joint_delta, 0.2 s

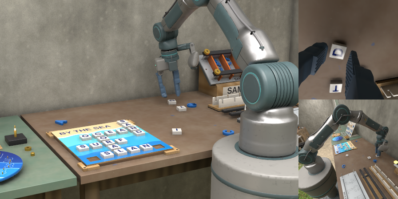R joints 20 49 73 -11 61 -160, 639 -261 43, -10 -14 -98, -55 -81 18, 37. Torso joints 96. Base. Camera -692 1089 528, 71 -65 -26, -67 -74 0

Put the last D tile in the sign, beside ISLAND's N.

R498498503500499502500 B500500500
